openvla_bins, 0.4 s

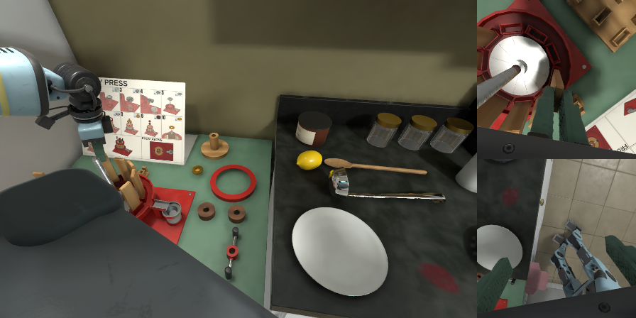R 392 102 116, 0 73 69, 29 66 -69, 110. L -381 -9 628, -13 77 63, -47 -60 64, 8. Base. Head 33 43. Camera 1415, 0 -73 -68

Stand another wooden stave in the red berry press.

128 128 128 128 128 128 255 128 139 138 128 128 128 0 128 128 128 128 128
